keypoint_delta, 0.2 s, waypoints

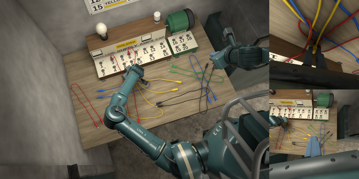R 258 792 416, -24 84 49, 84 -8 54, 0. L -127 1171 504, -30 91 29, -76 -5 -65, 11. Base. Camera 2051, -7 94 33, 100 8 0

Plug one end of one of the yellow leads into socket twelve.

R501501500496501497504500502 L502487499504500502496500495 B500500500
